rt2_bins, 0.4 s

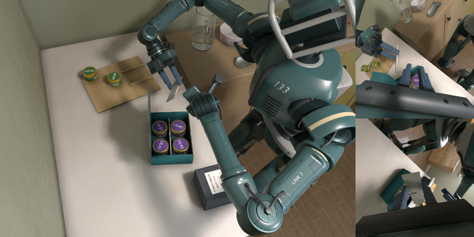R 364 -204 142, -33 71 -62, -69 26 67, 35. L 327 -62 204, -19 -68 -71, -54 67 -50, 20. Base. Camera 589 530 961, -19 -56 -80, -96 27 4

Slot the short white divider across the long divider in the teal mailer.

0 99 172 142 134 167 87 195 128 128 128 128 128 128 210 128 128 128
